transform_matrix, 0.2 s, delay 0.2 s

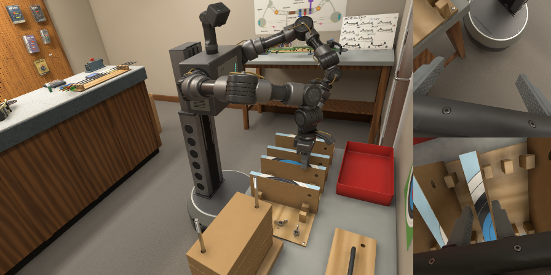R 591 -292 127, 0 0 -100, 0 -100 0, 30. L 500 217 125, -44 -30 -85, -57 82 0, 110. Base. Camera 760 -1162 785, -51 70 -50, 85 51 -14
right matrix: 1.000 0.000 -0.001 0.591 0.000 -1.000 -0.002 -0.292 -0.001 0.002 -1.000 0.127; gripper: 0.030
left matrix: -0.698 -0.566 -0.439 0.500 -0.479 0.824 -0.302 0.217 0.533 -0.001 -0.846 0.125; gripper: 0.110
base: 0.000 0.000 0.000

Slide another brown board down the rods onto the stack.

right matrix: 1.000 0.000 0.001 0.591 0.000 -1.000 -0.001 -0.292 0.001 0.001 -1.000 0.105
left matrix: -0.697 -0.566 -0.439 0.500 -0.479 0.824 -0.302 0.216 0.533 0.000 -0.846 0.125
